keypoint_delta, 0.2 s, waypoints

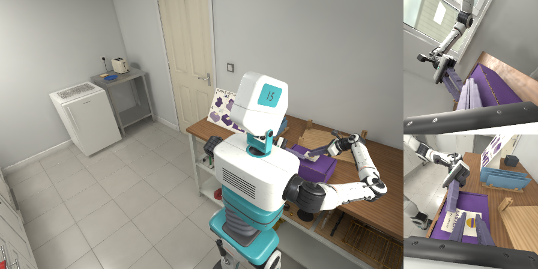R 588 902 1059, -53 67 52, 71 0 71, 27. L 526 906 1032, 79 10 -60, -43 79 -44, 0. Base. Camera 1034, -5 56 83, 100 9 0

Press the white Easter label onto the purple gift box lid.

R500515500500501501500500501 L500500500500499500500499500 B500500500
